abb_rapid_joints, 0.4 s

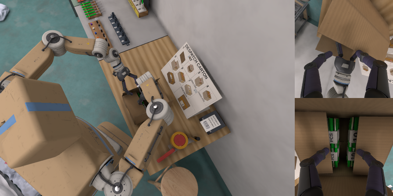R joints 94 -1 -119 64 -64 15 7, 449 -109 114, 0 0 -100, -87 49 0, 71, tips 0 -47 147, 0 41 148. L joints 89 16 -103 75 -37 29 -8, 434 -23 215, -12 -72 -68, 96 9 -26, 61, tips 0 39 146, 0 -38 146. Torso joints 538. Base. Camera 130 -288 1133, 31 17 -94, 58 -82 4
T_ROB_R: MoveAbsJ [94.0,-1.0,-119.5,64.3,-64.1,15.3,7.3], vmax, fine, tool0;
T_ROB_R: g_MoveTo 71.4;
T_ROB_R: Set_thumb [0.0,-46.6,147.3];
T_ROB_R: Set_index [0.0,41.4,148.0];
T_ROB_L: MoveAbsJ [89.0,16.0,-102.8,75.2,-36.9,29.1,-7.7], vmax, fine, tool0;
T_ROB_L: g_MoveTo 60.6;
T_ROB_L: Set_thumb [0.0,39.5,145.8];
T_ROB_L: Set_index [0.0,-37.7,146.5];
Set_torso [538.5];
Set_base [0.0,0.0,0.0];

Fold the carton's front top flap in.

T_ROB_R: MoveAbsJ [93.8,-1.0,-119.6,64.1,-63.9,15.1,7.3], vmax, fine, tool0;
T_ROB_R: g_MoveTo 94.0;
T_ROB_R: Set_thumb [0.0,-57.0,146.2];
T_ROB_R: Set_index [0.0,54.7,147.1];
T_ROB_L: MoveAbsJ [85.6,11.4,-103.0,70.1,-36.4,30.9,-6.8], vmax, fine, tool0;
T_ROB_L: g_MoveTo 59.5;
T_ROB_L: Set_thumb [0.0,38.4,145.9];
T_ROB_L: Set_index [0.0,-38.2,146.5];
Set_base [0.0,-0.1,0.0];
